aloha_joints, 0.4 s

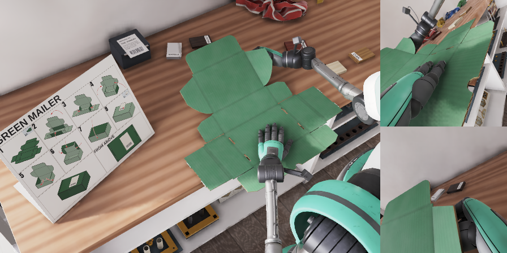R joints 38 19 8 41 91 -54 -14, 657 -282 906, 27 91 -31, 96 -28 1, 6, tips 15 36 125, 21 57 125, 4 57 125, -12 58 122, -28 60 109. L joints 5 13 -46 103 21 -41 -11, 360 -110 801, 15 -26 -95, -56 77 -30, 36, tips 58 -102 75, 27 -147 91, 3 -159 94, -18 -150 91, -40 -125 83. Torso joints 323. Base. Camera -12 599 1924, 46 -42 -78, -68 -73 -1
[0.088, 0.231, -0.798, 1.795, 0.371, -0.713, -0.187, 0.38, 0.058, -0.102, 0.075, 0.027, -0.147, 0.091, 0.003, -0.159, 0.094, -0.018, -0.150, 0.091, -0.040, -0.125, 0.083, 0.666, 0.338, 0.136, 0.721, 1.590, -0.937, -0.241, 0.07, 0.015, 0.036, 0.125, 0.021, 0.057, 0.125, 0.004, 0.057, 0.125, -0.012, 0.058, 0.122, -0.028, 0.060, 0.109, 0.323, 0.000, 0.000, 0.000]

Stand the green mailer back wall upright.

[0.106, 0.217, -0.805, 1.762, 0.375, -0.772, -0.180, 0.20, 0.056, -0.104, 0.074, 0.027, -0.140, 0.099, 0.006, -0.147, 0.108, -0.017, -0.142, 0.100, -0.040, -0.124, 0.083, 0.690, 0.353, 0.115, 0.704, 1.581, -0.981, -0.239, 0.06, 0.015, 0.036, 0.125, 0.021, 0.058, 0.125, 0.004, 0.058, 0.125, -0.012, 0.058, 0.122, -0.028, 0.060, 0.109, 0.322, 0.000, 0.000, 0.000]
